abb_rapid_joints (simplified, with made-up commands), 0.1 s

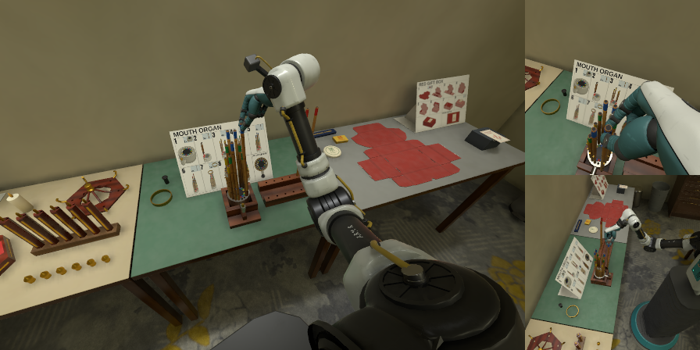R joints 43 28 108 43 -102 42, 557 -288 433, 12 49 -87, 97 -24 0, 0, tips 15 35 124, 16 56 126, 7 45 63, -10 42 56, -22 41 51. Torso joints 456. Base. Head -32 44. Camera 62 -48 762, 61 -38 -70, -53 -85 0
MoveAbsJ [42.7,28.4,108.1,43.4,-101.6,41.7], v10, fine, tool0;
g_MoveTo 0.3;
Set_thumb [15.1,35.4,124.4];
Set_index [15.9,56.5,125.7];
Set_middle [6.6,45.0,62.6];
Set_ring [-9.8,42.1,56.2];
Set_little [-21.9,41.4,51.0];
Set_torso [456.0];
Set_base [0.0,0.0,0.0];
Set_head [-32.0,44.1];

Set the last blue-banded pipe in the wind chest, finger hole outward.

MoveAbsJ [40.0,26.0,107.5,41.3,-99.2,39.6], v150, fine, tool0;
g_MoveTo 0.0;
Set_thumb [15.9,44.4,121.1];
Set_index [17.1,47.0,122.5];
Set_middle [6.6,45.0,62.5];
Set_ring [-9.9,42.3,56.0];
Set_little [-21.6,41.5,51.0];
Set_base [0.1,-0.1,0.0];
